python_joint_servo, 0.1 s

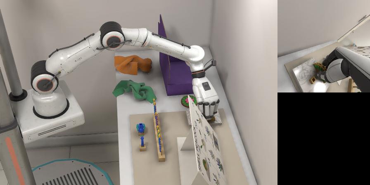R joints 15 56 64 -63 73 73, 724 -311 64, -11 0 -99, 2 -100 0, 10, tips 28 52 178, 29 88 180, 5 78 179, -18 96 173, -39 106 155. Torso joints 538. Base. Camera -169 -1510 1440, 32 70 -64, 90 -44 -3
arm.servo_j([0.261, 0.975, 1.111, -1.102, 1.282, 1.266])
arm.gripper.move(0.010)
arm.move_thumb(0.028, 0.052, 0.178)
arm.move_index(0.029, 0.088, 0.180)
arm.move_middle(0.005, 0.078, 0.179)
arm.move_ring(-0.018, 0.096, 0.173)
arm.move_little(-0.039, 0.106, 0.155)
torso.move(0.538)
base.move(0.000, 0.000, 0.000)

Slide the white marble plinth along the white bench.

arm.servo_j([0.272, 0.924, 1.208, -1.093, 1.108, 1.247])
arm.gripper.move(0.000)
arm.move_thumb(0.020, 0.079, 0.168)
arm.move_index(0.029, 0.072, 0.176)
arm.move_middle(0.003, 0.087, 0.179)
